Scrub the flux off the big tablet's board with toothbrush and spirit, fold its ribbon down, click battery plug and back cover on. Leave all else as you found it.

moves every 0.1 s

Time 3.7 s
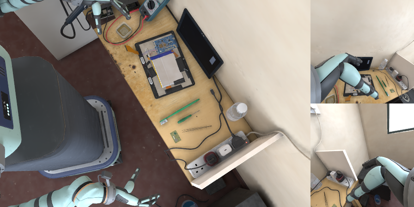C579 R490761238566553553559506420081t513490603i518589604m503590605e378745210 L466731357541552425415492448080t513510603i518411604m503411605e365746383

R500499500 L500499500
R500500501
R502503504498497502500e504501499
R504507510494492505500e511502497
R505512517491486508500e517503496
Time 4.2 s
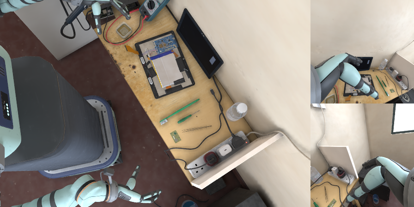C579 R491764241559560555566504425081t513490603i518589604m503590605e380745210 L466731357541552425415492448080t513510603i518411604m503411605e365746383

R505517524487480510500e523504495
R504519530484474512500e530505494
R502520533482467512500e535504493
R499518535480459511500e540502493
R496514535479452509500e544499493
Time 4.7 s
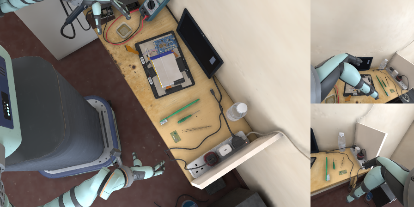C579 R490776259509586550597503477081t513490603i518589604m503590605e397748207 L466731357541552425415492448080t513510603i518411604m503411605e365746383

R493510533480447506500e547496494
R491505527482443503500e548494494
R491498521485441500500e548491495
R492492516490440497500e546488496
R494488511494442495500e543486498
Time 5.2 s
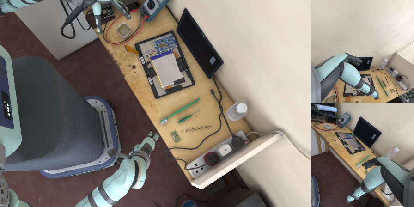C579 R485778270476597509566510575081t513490603i518589604m503590605e422744205 L466731357541552425415492448080t513510603i518411604m503411605e365746383

R497485507498446493500e539485499
R499483505502452492500e534485499
R500483503504459493500e529486499
R501484501504467494500
R502487500504476495500
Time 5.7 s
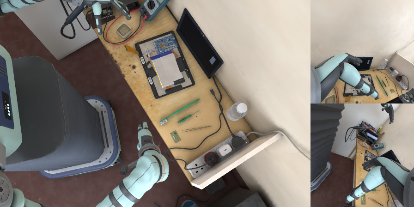C579 R486770272489599497493502600081t513490603i518589604m503590605e439736204 L466731357541552425415492448080t513510603i518411604m503411605e365746383

R501491500503485497500
R499495500502493499500
hold
hold
hold
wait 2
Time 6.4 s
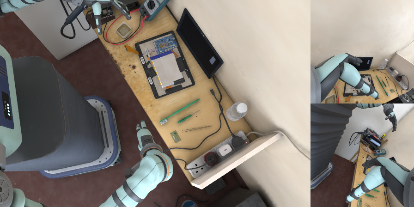C579 R486768272491600499483500599081t513490603i518589604m503590605e442735204 L466731357541552425415492448080t513510603i518411604m503411605e365746383

R499497500
hold
hold
hold
B502498505
B507493518
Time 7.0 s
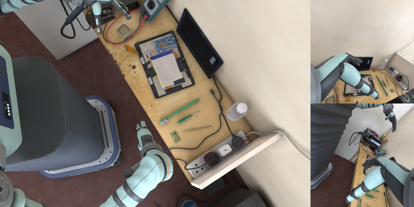C579 R486768273491600499483500599081t513490603i518589604m503590605e443735204 L466731358541552425415492448080t513510603i518411604m503411605e365746382

R500499499 B513488535
R502500498500500500500 B519483549
B523479559
R504501498 B525477564
B524477564
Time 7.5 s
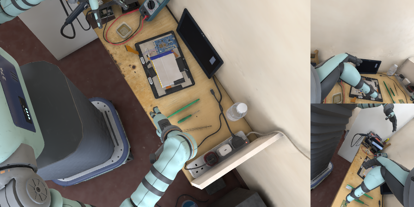C579 R501768285491600497464500593081t513490603i518589604m503590605e472735210 L465731365555552434427492432080t513510603i518411604m503411605e361746370

B522480557
B518484546
B512489532
B505495515
hold
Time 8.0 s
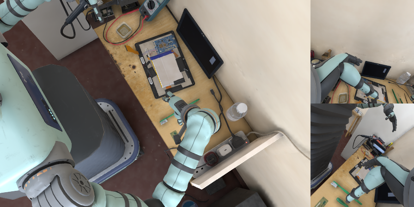C579 R512768297492600496451500587081t513490603i518589604m503590605e493735218 L464731370564552443438491422080t513510603i518411604m503411605e359746359

hold
hold
hold
hold
hold
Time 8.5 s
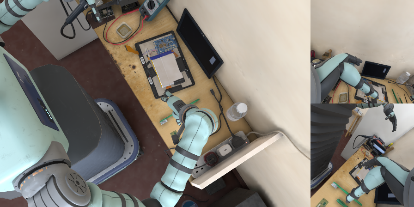C579 R511768297492600496451500587081t513490603i518589604m503590605e493735218 L463731370564552443438492422080t513510603i518411604m503411605e359746360

hold
Ri501500500m501500500
Ri502500500
Rm502500500
hold
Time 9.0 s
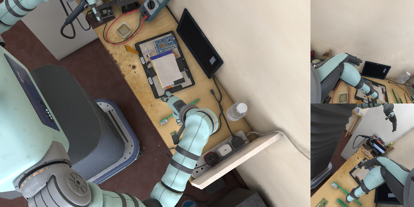C579 R511768297492600496451500587081t513490603i519589604m505590605e493735218 L463731370564552443438492422080t513510603i518411604m503411605e359746360

hold
hold
hold
Lt502499500i500499500
Lt523485502i501495498m500495499
Lt545460494i502481490m500484497
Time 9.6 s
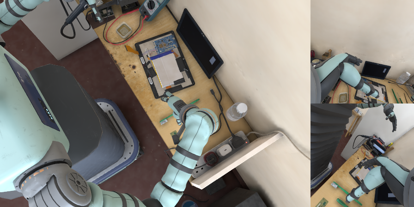C579 R511768297492600496451500587081t513490603i520589604m506590605e493735218 L463731370564552443438492422080t518507604i518410604m503410605e360746360

Lt547436477i504473482m500474491
Lt522424462i504477482m500469483
Lt494438465m500477484
Li501495495m500488490
Lt490488494i499500500
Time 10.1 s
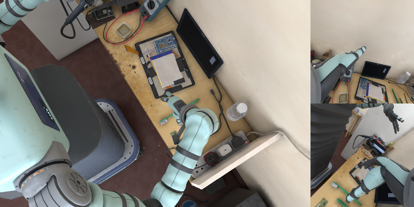C579 R511768297492600496451500587081t513490603i520589604m506590605e493735218 L463731370564552443438492422029t556419566i522382584m503373588e359746360

Lt494501503i495515513m500511509
Lt493514509i492541523m500551518
Lt485525510i493564519m501582496
Lt476535503i496558509m502574468
Lt474533494i500541498m501540461
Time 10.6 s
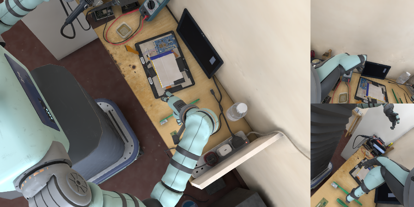C579 R511768297492600496451500587081t513490603i520589604m506590605e493735218 L463731370564552443438492422000t537439575i513441608m504452589e359746360

Lt483522494i501518497m501511477
Lt489513497
Lt496504499i501503499m500501495
R499500499e503498498 L499500499t499502499i500502499e497499504
R499506499e512495492 L499506499t499501498i500501500e491499514
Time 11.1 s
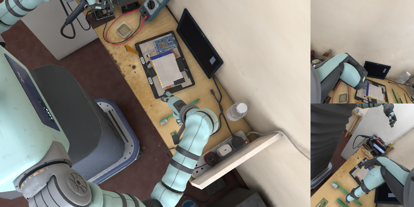C579 R511768297492600495451500587081t513490603i520589604m506590605e493734217 L463732370564552443438492422000t519462569i515459605m505463563e359746360

R499514500e518496489 L499514500i500501500e488502521
R499521500e518501490 L499521500e488507521
R499524500e516505492 L500524500e489509517
R500522499e513508494 L500522500e492510514
R500518499e511509496 L499518500e495511512
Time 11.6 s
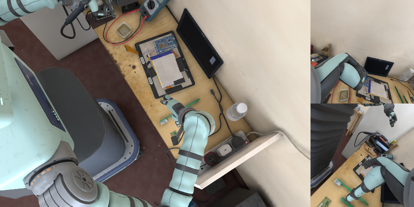C579 R511781297492600495451500587081t513490603i520589604m506590605e502735212 L464744370564552443438491422000t518462567i515460605m505464563e353749370

R499517499e511509497 L498517499e496511511
R499516499e512509497 L498517498e496511511
R499513500e513507497 L499513499e498511513
R499507500e513501497 L499506500e500508512
R500500500e508496498
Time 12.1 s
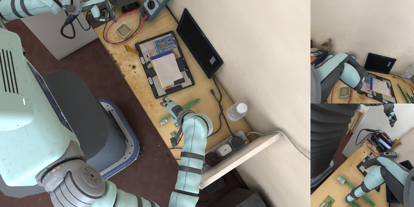C579 R511789297492600495451500587081t513490603i520589604m506590605e509739210 L463752370564552443438491422000t518462567i515460605m505464563e351755376

hold
hold
hold
hold
R501499507499499500500t500505501i500492501m500494500 L505500501504502500500
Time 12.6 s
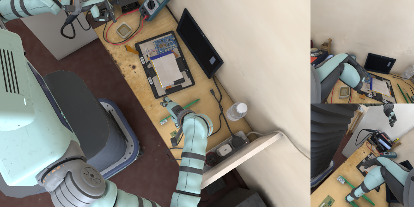C579 R511789297492600496451500587081t513490603i520589604m506590605e509738210 L463752370564552443438492422000t518462567i515460605m505464563e351755376

R503500513499499499500t500511501i500486501m500489500 L510501503510505500500
R510504513499499500500t500511501i500486501m500488500 L516502505516508500500
R515509510499499501500t500512500i500489500m500488500 L521502506522511500500
R514515504500500501500t500511500i500489500m500488500 L524502507525513500500
R500499499500500500500t500512500i500489500m500488500 L498498498498499500500
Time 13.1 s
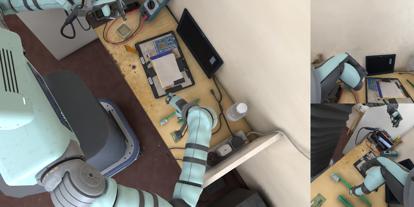C579 R514791302492599494449501586054t513505605i520570606m505573605e511739217 L473754374555569454425516435000t518462567i515460605m505464563e362753386

Rt500512500i500489500m500488500
Rt500511500i500495500m500488500 L494498497
R501500499t500510500i500494500m500495500
Rt500503500i500496500m500495500
R500499500t500504500
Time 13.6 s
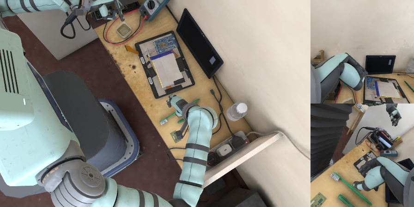C579 R514791302492599493449501586026t513520605i520558606m505559605e511739217 L470753372558564449429508430000t518462567i515460605m505464563e358754383

Rt501511497i500493498m500493498
R500499502501499500500t500502500i500499500m500499500e496507503 L500499499
R500499507502497499500e488521510
R501499499500500500500
hold
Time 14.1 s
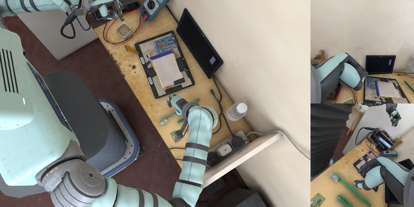C579 R514791302492599494449501586021t513522605i520556606m505557605e511740217 L469753372558563449429508430000t518462567i515460605m505464563e358754383

hold
L500498499
hold
R500498499
R497495497
R492491494
R487486491
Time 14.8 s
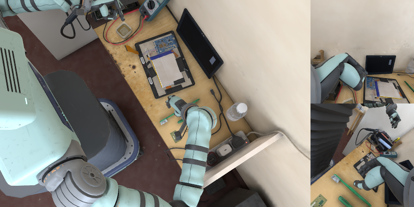C579 R513788301492599494449501586022t513522605i520556606m505557605e511739216 L470753372558564449429508430000t518462567i515460605m505464563e358754383

R483482489
R484483490
R487487493
R493492496
R498497498
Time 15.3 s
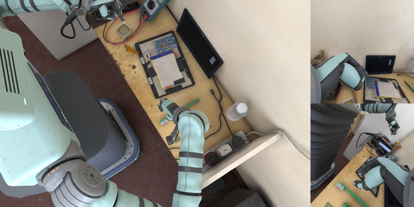C579 R506782297492599494449501586022t513522605i520556606m505557605e511735210 L470753372558564449429508430000t518462567i515460605m505464563e358754383

hold
hold
hold
R501499501e498505502
R506502507501499498500e494515508
R513506513503498496500e487528517
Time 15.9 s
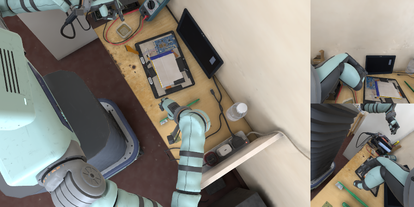C579 R508782298493600495449501586022t513522605i520556606m505557605e510738211 L470753372558564449429508430000t518462567i515460605m505464563e358754383

R518511515503499496500e479539524
R519518511e470545529
R516525504500502500500e464544530
R508528497498503502500e464536527
R502524493497502503500e471525521
